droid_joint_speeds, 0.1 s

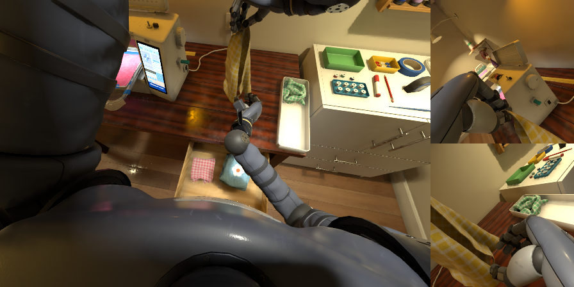R joints 10 7 -51 118 -51 -78 134, 513 -16 367, 82 45 -34, 48 -87 0, 24, tips 15 28 125, 21 66 125, 4 67 126, -13 67 122, -27 69 109. L joints 124 -12 -119 72 85 -115 127, 568 28 578, 22 43 -88, -40 -78 -48, 0, tips 17 -43 125, 21 -52 126, 6 -47 124, -12 -47 121, -28 -49 109. Torso joints 658. Base. Camera 110 11 802, 41 8 -91, 19 -98 0

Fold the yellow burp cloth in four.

[0.05, -0.05, 0.02, -0.08, 0.02, 0.02, 0.00, 0.75, 0.000, 0.000, 0.000, 0.000, 0.000, 0.000, 0.000, 0.000, 0.000, 0.000, 0.000, 0.000, 0.000, 0.000, 0.000, 0.00, 0.00, 0.00, -0.01, 0.00, 0.00, 0.00, 1.00, 0.000, 0.000, 0.000, 0.000, 0.000, 0.000, 0.000, 0.000, 0.000, 0.000, 0.000, 0.000, 0.000, 0.000, 0.000, 0.000, 0.000, 0.000, 0.00]
